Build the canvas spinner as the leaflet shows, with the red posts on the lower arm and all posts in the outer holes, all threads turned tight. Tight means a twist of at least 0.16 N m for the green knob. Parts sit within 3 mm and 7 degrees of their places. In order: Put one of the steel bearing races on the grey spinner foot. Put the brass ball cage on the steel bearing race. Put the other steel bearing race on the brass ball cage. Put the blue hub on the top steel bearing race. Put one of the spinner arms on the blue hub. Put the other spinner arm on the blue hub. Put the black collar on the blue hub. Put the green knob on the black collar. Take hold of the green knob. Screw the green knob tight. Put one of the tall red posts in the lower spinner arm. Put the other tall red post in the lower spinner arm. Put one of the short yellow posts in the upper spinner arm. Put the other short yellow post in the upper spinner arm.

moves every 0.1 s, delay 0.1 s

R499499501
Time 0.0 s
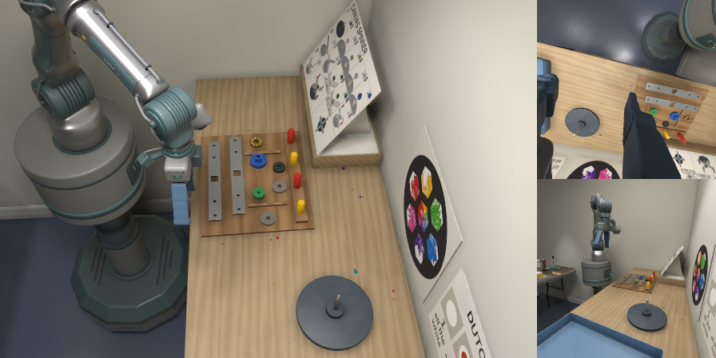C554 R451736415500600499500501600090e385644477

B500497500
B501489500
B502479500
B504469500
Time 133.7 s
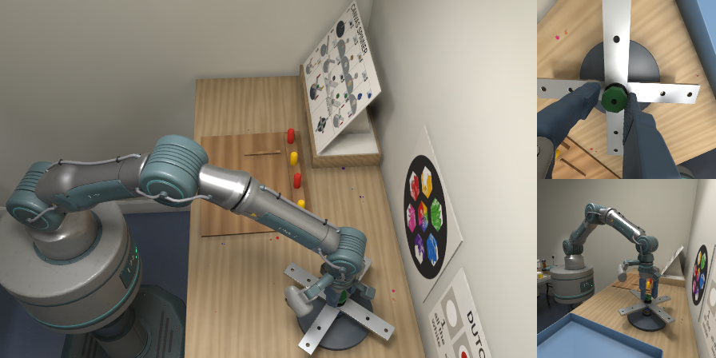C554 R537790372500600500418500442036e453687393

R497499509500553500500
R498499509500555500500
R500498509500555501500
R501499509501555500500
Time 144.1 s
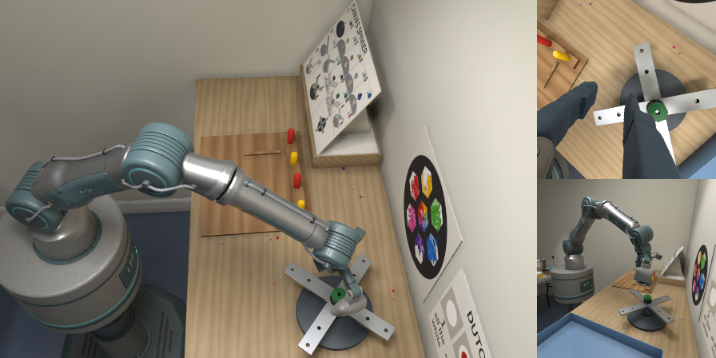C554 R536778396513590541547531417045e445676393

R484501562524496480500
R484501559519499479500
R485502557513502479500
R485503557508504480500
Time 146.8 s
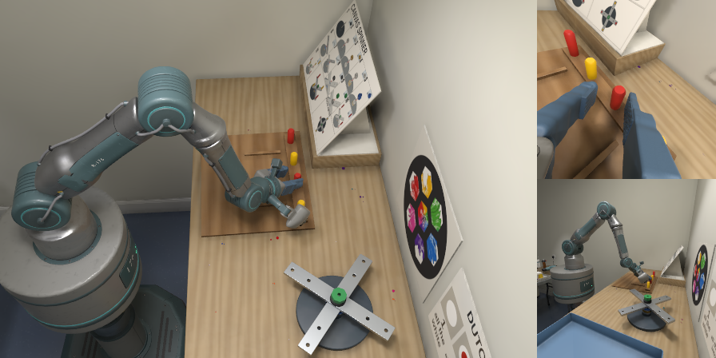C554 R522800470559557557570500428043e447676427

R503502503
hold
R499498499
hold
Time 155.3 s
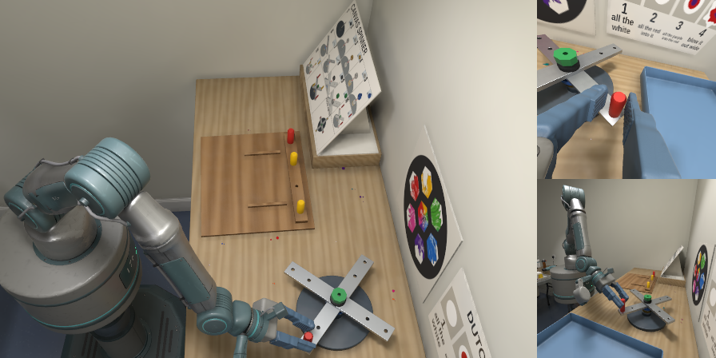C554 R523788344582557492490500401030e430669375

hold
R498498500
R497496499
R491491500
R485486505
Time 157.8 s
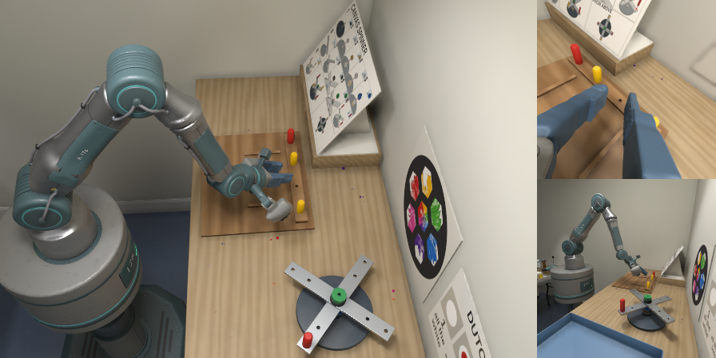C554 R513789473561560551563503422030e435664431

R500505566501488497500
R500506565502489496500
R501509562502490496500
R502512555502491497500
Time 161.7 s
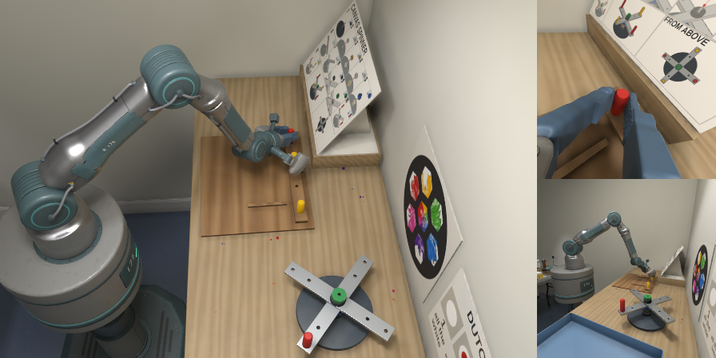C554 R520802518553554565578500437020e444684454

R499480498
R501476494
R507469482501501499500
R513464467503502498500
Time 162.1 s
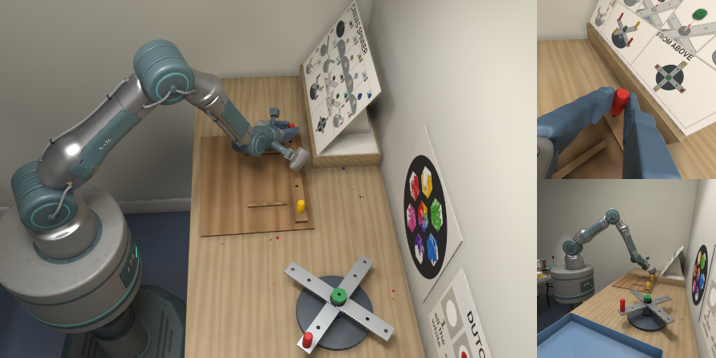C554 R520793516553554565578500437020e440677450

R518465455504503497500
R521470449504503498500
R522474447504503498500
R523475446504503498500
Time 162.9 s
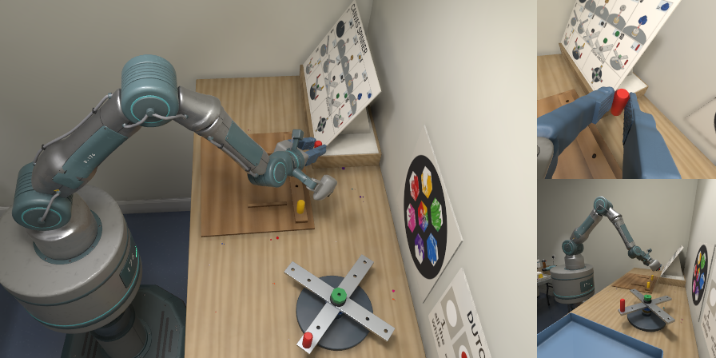C554 R539770472560544567573503432020e440668420

R522475446502499497500
R522476446501499497500
R522476446500499496500
R522476446499498496500
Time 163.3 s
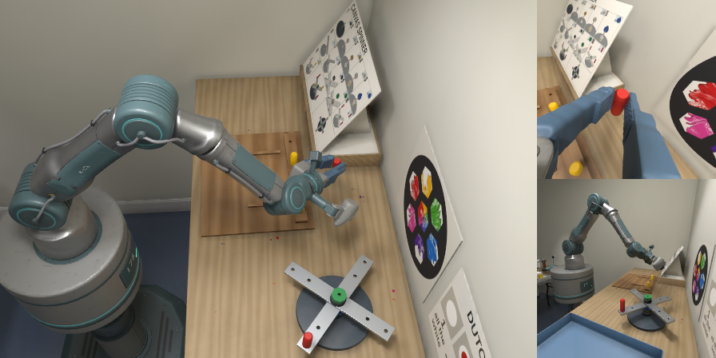C554 R549759448561540569575501434020e441668407

R522476446498498497500
R522477446496498497500
R522481446495498496500
R522489446495498497500
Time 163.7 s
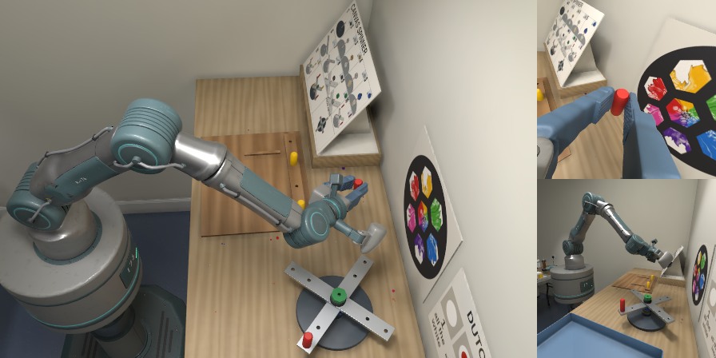C554 R558751427560540570577496436020e442671398

R519511453495498501500
R514533463495498504500
R508550480497497507500
R501557493497496509500
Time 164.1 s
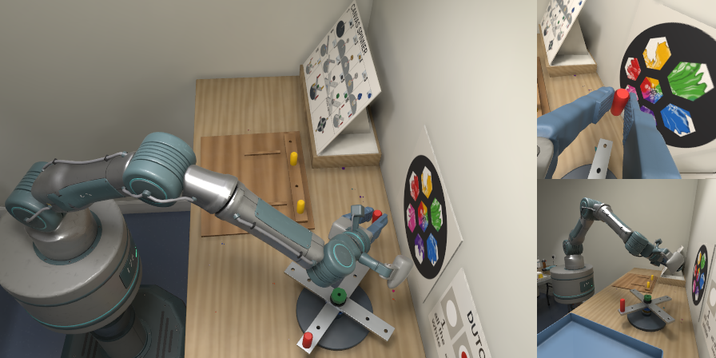C554 R566756406556546569580492440020e449683388

R498551501498496507500
R497538502499497505500
R497526501499499503500
R498517501
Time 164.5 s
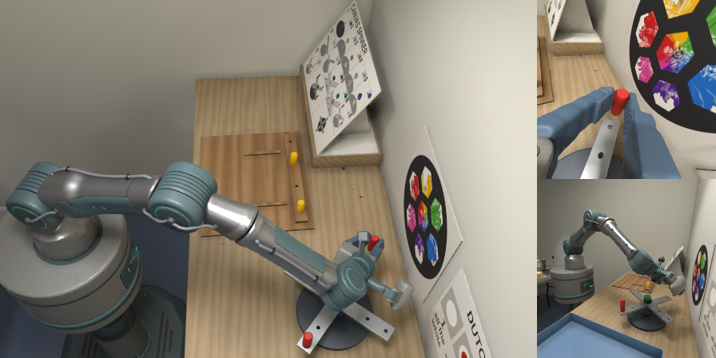C554 R567779404546554571584500445020e457700385

R498507502
hold
hold
R499499501
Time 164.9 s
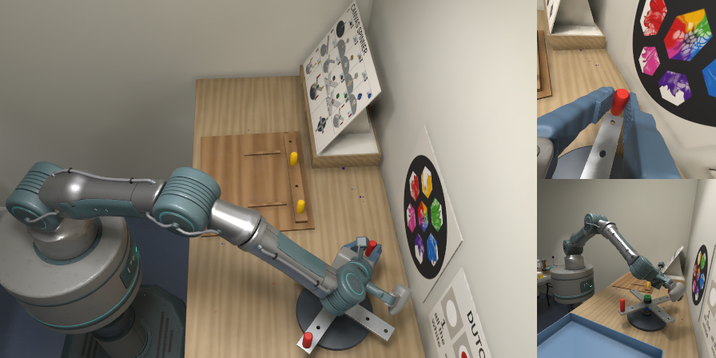C554 R567782404546554570583500445020e458701385

hold
R498500499
R495502496
R493504494
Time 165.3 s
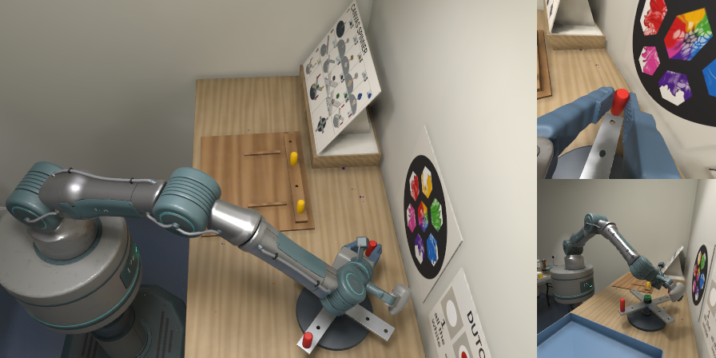C554 R567783404546554570583500445020e458701384

R494503494
R496502495
R497502498
R498501500
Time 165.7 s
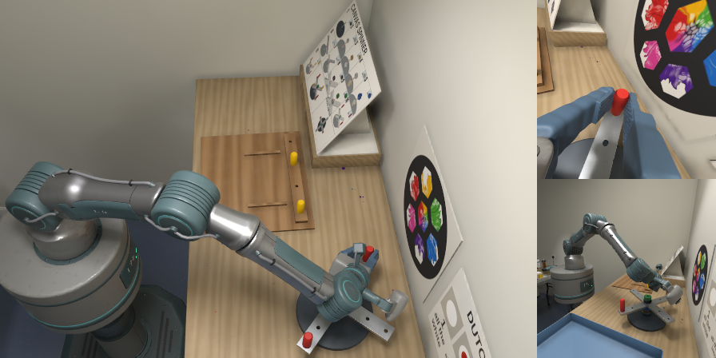C554 R565785401546554570583500445020e458702383

R498501501
hold
R499500501
R499500501
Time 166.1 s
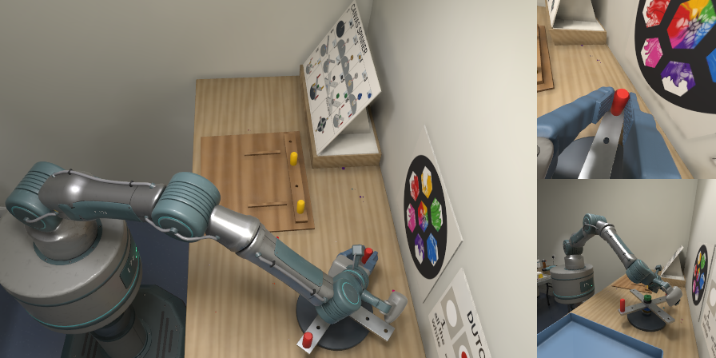C554 R564786401546554570583500445020e458702383

R499501501
hold
hold
hold
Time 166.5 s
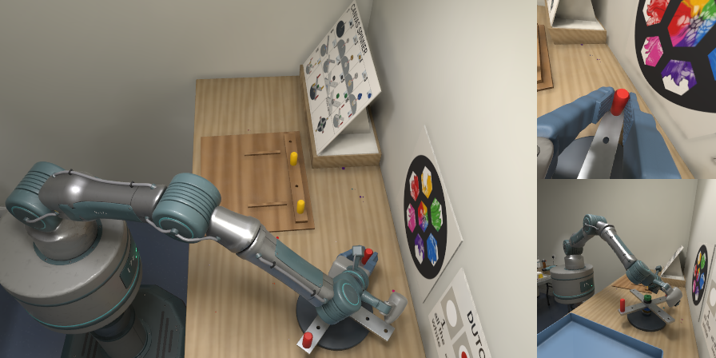C554 R565787401546554570583500445020e458703382

hold
hold
R498499503
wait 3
R499499501
R499500501
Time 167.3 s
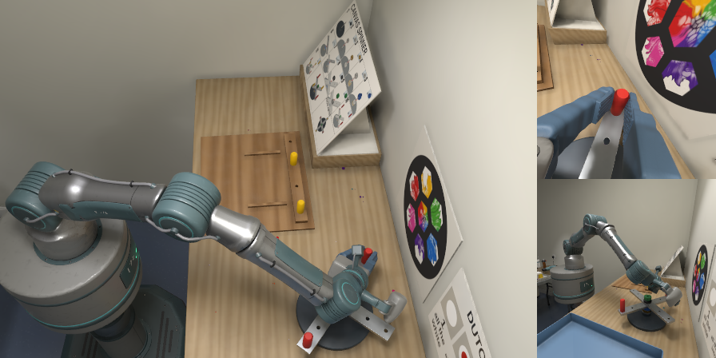C554 R564787401546554570583500445020e458702383

R498501501
R498501501
hold
hold
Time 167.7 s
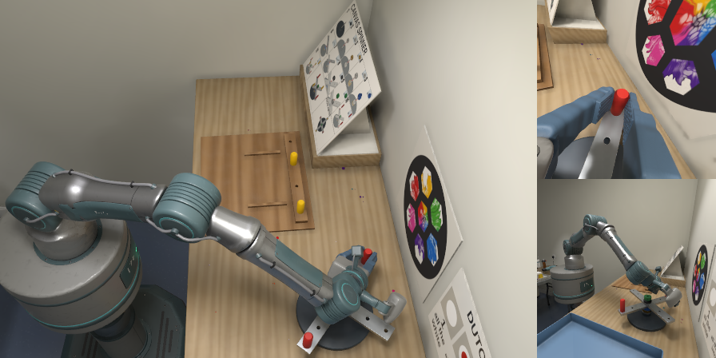C554 R564788401546554570583500445020e458703383

hold
R499498501500500500510
hold
hold
hold
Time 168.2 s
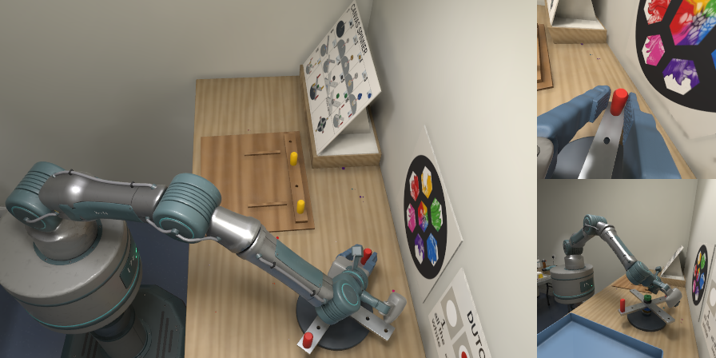C554 R564788401546554570583500445030e458703383

hold
hold
R500498500
R501496499
R498491496
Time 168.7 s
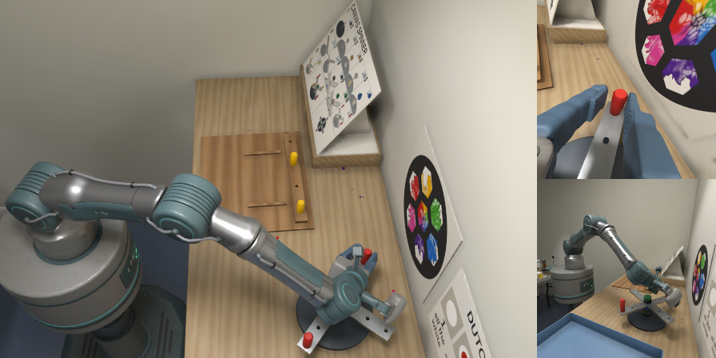C554 R565787401546554570583500445030e458703382

R492484494
R482472494501502499500
R472466498502504498500
R463476515503504499500
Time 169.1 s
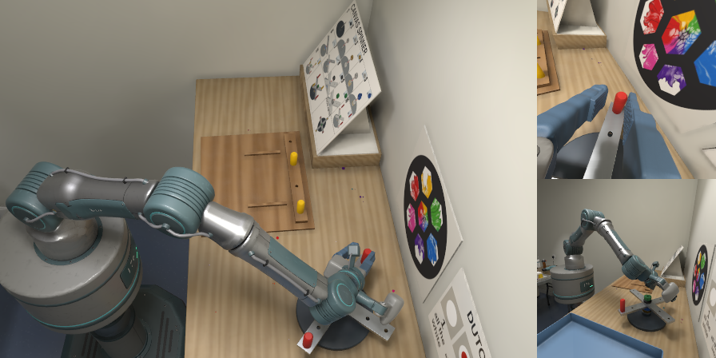C554 R558777398549552570582500442030e452691382

R458492534503503501500
R459506546502502501500
R462512549501502500500
R463515549499502500500
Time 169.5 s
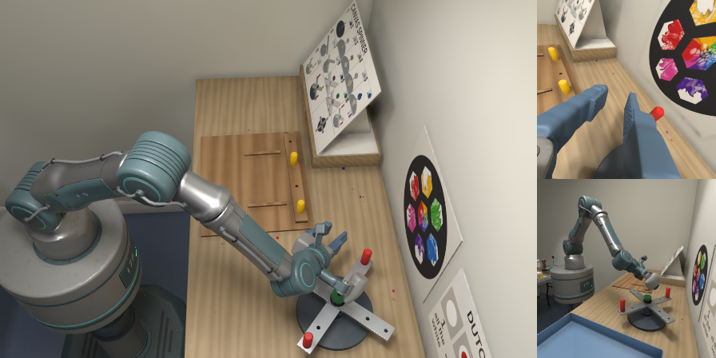C554 R543777413552550569579502439030e446679388

R462515548497500501500
R463518548496499501500
R467523546496498502500
R474529540496497503500
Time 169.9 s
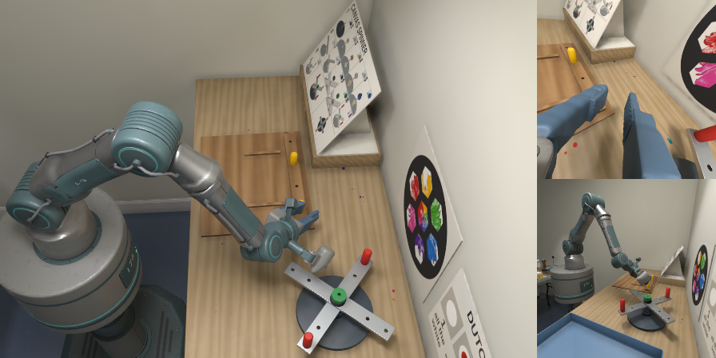C554 R526787436552554566578500438030e443671401

R483533531497497503500
R492529518
R498521508
R500509503
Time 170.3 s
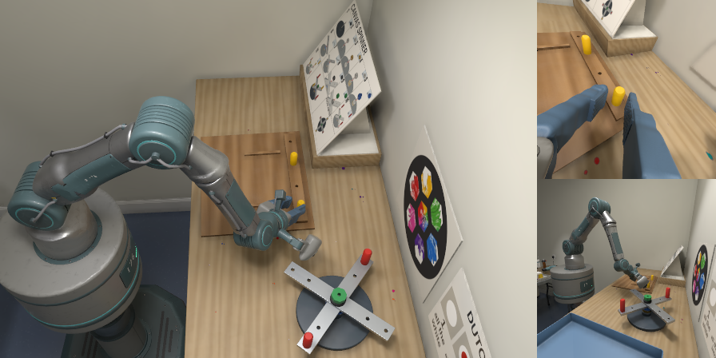C554 R522799445549557566580500440030e448676406

hold
hold
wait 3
R499500499
hold
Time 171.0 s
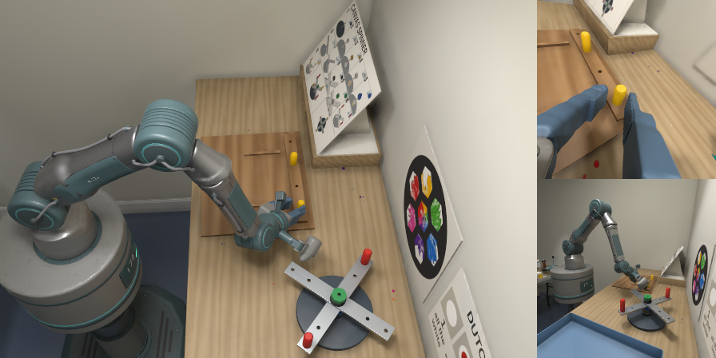C554 R522800445549557566580500440030e449678407

hold
hold
R504504506
R508510512
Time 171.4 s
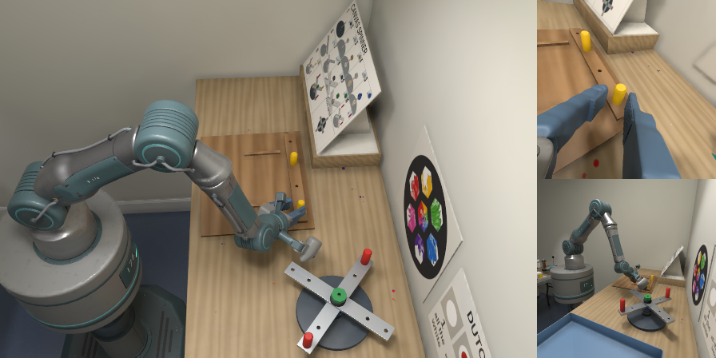C554 R523801446549557566580500440030e450679407

R508511513
R505507510
R502502505
hold
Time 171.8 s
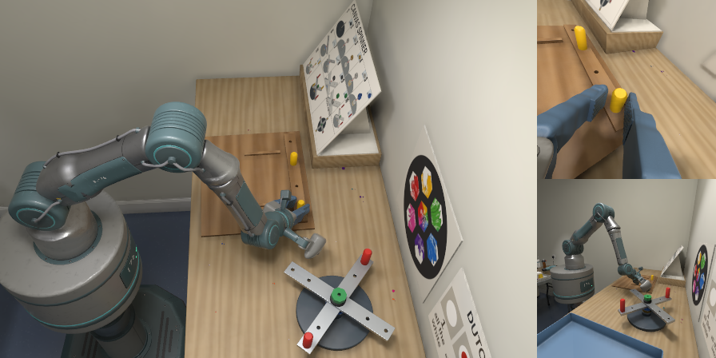C554 R526805450549557566580500440030e453683409

R499498500
hold
R499499500499500500470
R498499501
R497499502
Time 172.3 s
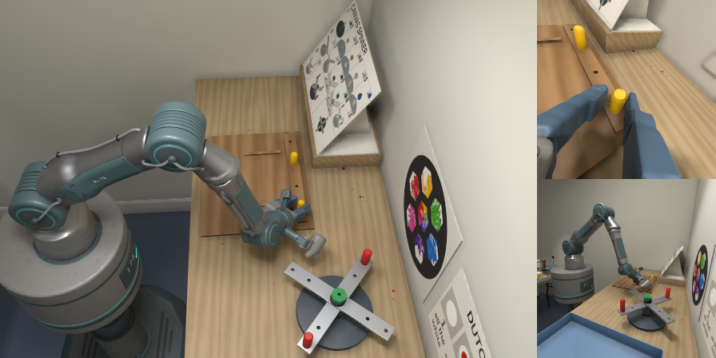C554 R526805450549558565580500440030e453682410

hold
hold
hold
hold
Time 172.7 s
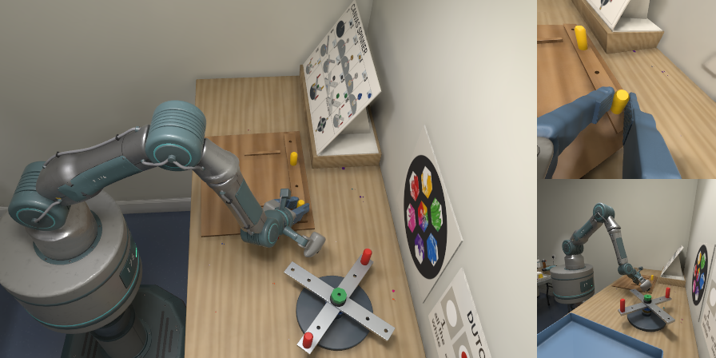C554 R525805451549558565580500440020e453682410

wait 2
R499493500
R499486500
R498481497
R498479492500501500500
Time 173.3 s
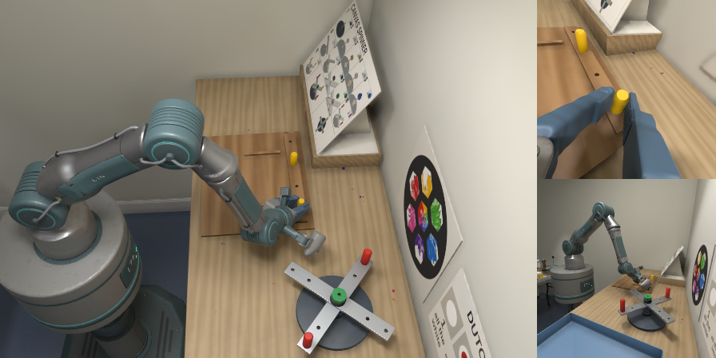C554 R525801450549558565580500440020e450679410

R497475476500506500500
R496473460500512500500
R495473449500516500500
R495476443500520500500
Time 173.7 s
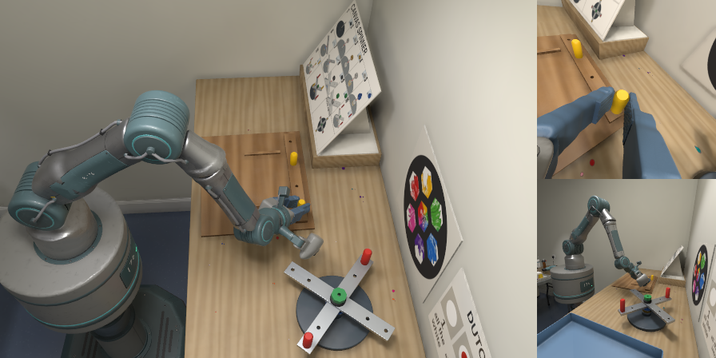C554 R524792441555558560574500433020e444672406

R495478441500522500500
R494479441500522500500
R494481441499521500500
R494485444499519500500
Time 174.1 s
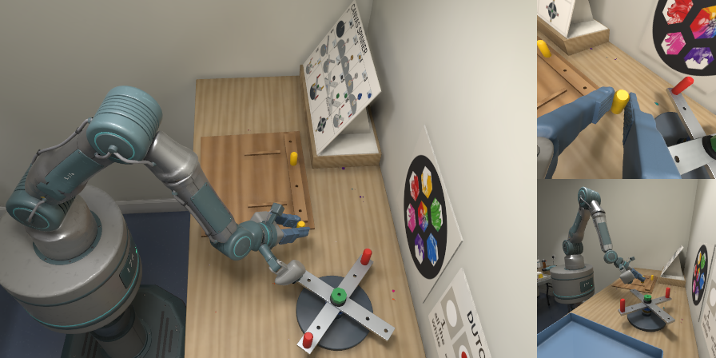C554 R522782412573557538546500411020e431660397

R495492455499514500500
R497500468500509500500
R498507482
R499511493
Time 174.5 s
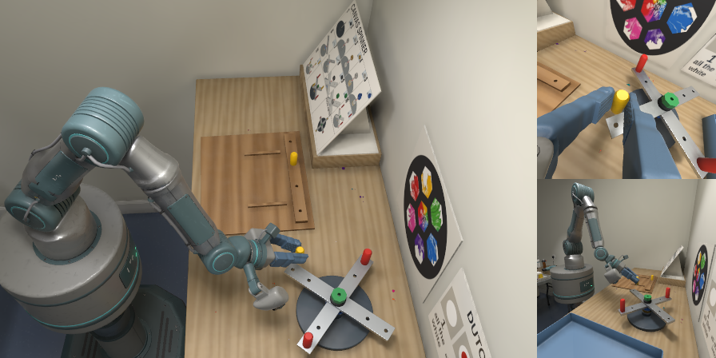C554 R520780394578557524530500405020e428660393

R499507499
hold
hold
hold
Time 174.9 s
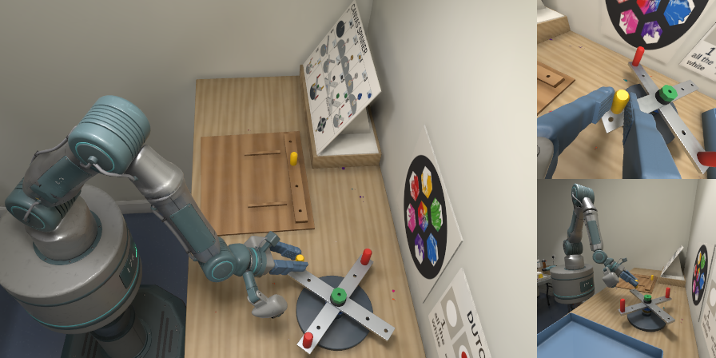C554 R520783393578557524529500404020e430661392

hold
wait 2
R499499502
hold
hold
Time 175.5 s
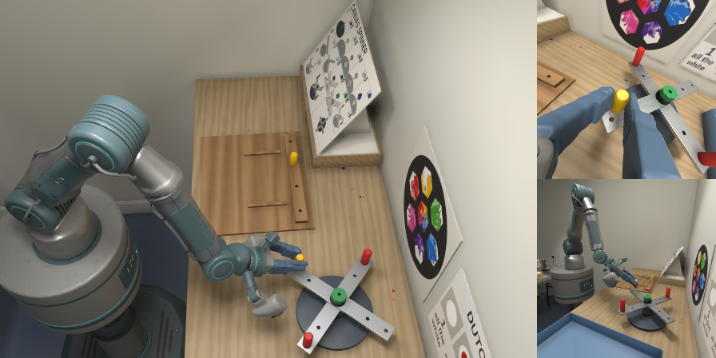C554 R520783393578558524530500404020e430661392

hold
R495500501
R491502501
R490503500
R492503499
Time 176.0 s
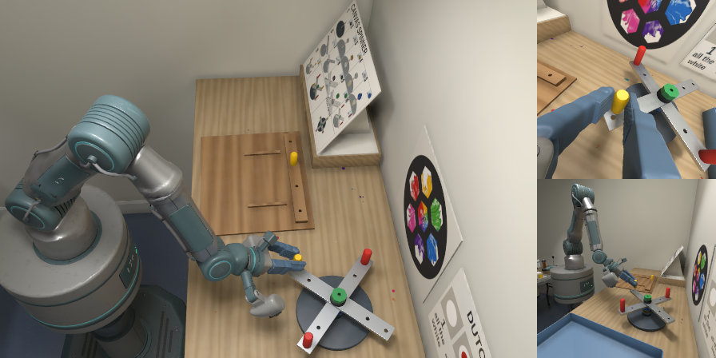C554 R518784393578558524530500404020e430661391

R495502500
R497502500
hold
R499501501
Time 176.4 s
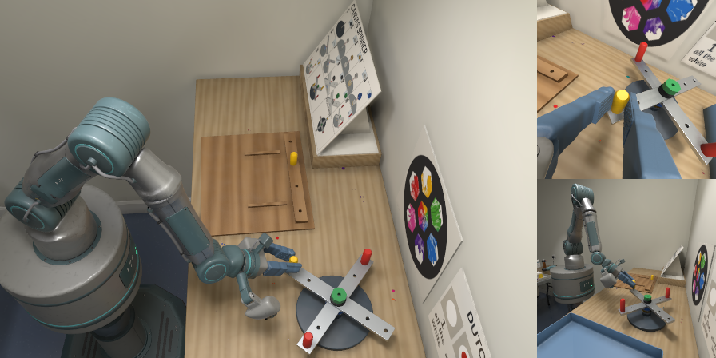C554 R517785393578557524530500404020e430662391

R499501501
R499501501
R499501501
R499501501
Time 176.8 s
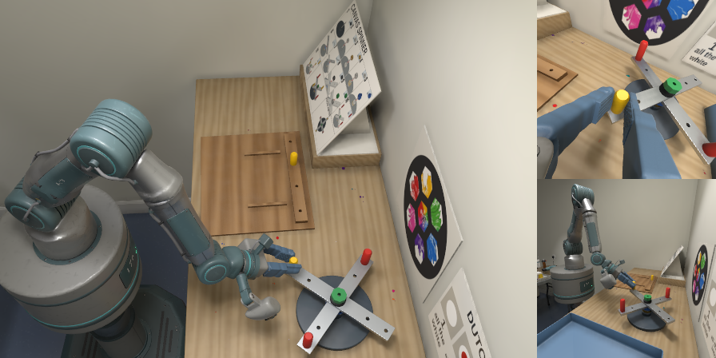C554 R517786393578557524530500404020e431662390

hold
hold
hold
R498499501
R498501501
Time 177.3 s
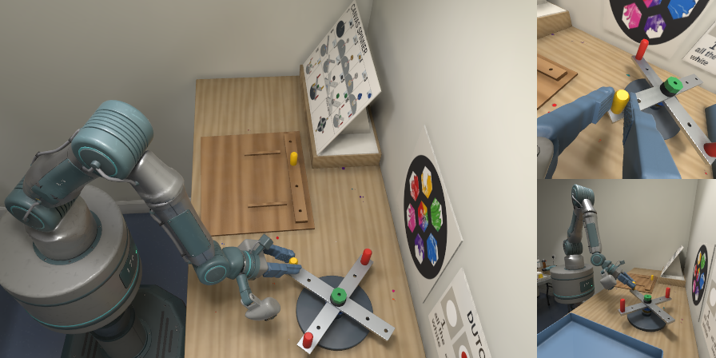C554 R516787393578557524530500404020e431663390

R499502500500501500500
hold
R499499501
hold
hold
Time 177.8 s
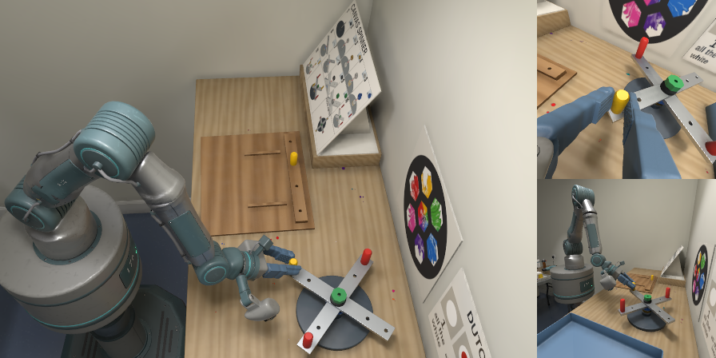C554 R516788393578558523529500404020e432663390

R499499501499500500510
hold
hold
hold
hold
